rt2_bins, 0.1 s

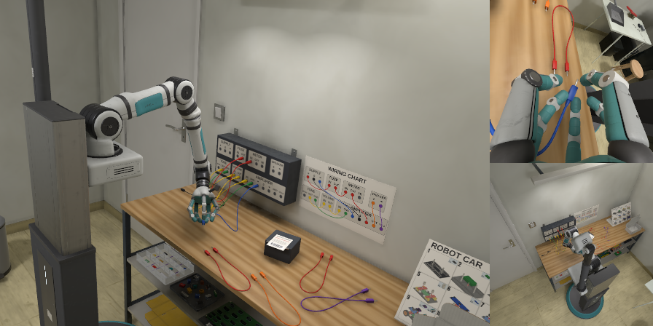R 451 -113 862, -44 -62 -64, -66 71 -24, 40, tips 0 -36 146, 34 -11 146, 21 29 147, 1 12 144, -8 -9 146. Base. Camera -532 -1284 1688, 68 65 -34, 72 -69 9

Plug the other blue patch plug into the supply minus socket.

0 130 130 133 128 128 134 215 128 128 128 128 128 128 128 128 128 128 128 128 128 128 128 128 128 128
